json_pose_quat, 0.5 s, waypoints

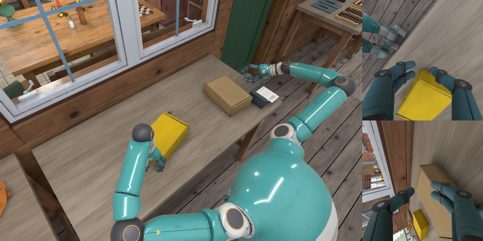R 483 -558 147, 82 28 -51, -48 -15 -86, 33, tips 0 -26 145, 12 24 146, -12 24 147. L 458 230 153, -7 -5 -100, 83 54 -9, 29, tips 0 24 145, 12 -23 147, -12 -23 147. Base. Camera 120 497 1006, 38 -49 -79, -76 -65 4
{"right": {"position": [0.483, -0.558, 0.147], "rotation": [0.406, -0.704, 0.508, -0.286], "gripper": 0.033, "thumb": [0.000, -0.026, 0.145], "index": [0.012, 0.024, 0.146], "middle": [-0.012, 0.024, 0.147]}, "left": {"position": [0.458, 0.230, 0.153], "rotation": [0.022, -0.476, -0.878, 0.038], "gripper": 0.029, "thumb": [0.000, 0.024, 0.145], "index": [0.012, -0.023, 0.147], "middle": [-0.012, -0.023, 0.147]}, "base": [0.000, 0.000, 0.000]}

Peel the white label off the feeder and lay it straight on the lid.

{"right": {"position": [0.483, -0.557, 0.147], "thumb": [0.000, -0.025, 0.145], "index": [0.012, 0.024, 0.147], "middle": [-0.012, 0.024, 0.146]}, "left": {"position": [0.458, 0.231, 0.153], "rotation": [0.021, -0.476, -0.878, 0.039], "thumb": [0.000, 0.024, 0.146], "index": [0.012, -0.022, 0.147], "middle": [-0.012, -0.022, 0.147]}, "base": [0.009, 0.077, -0.247]}
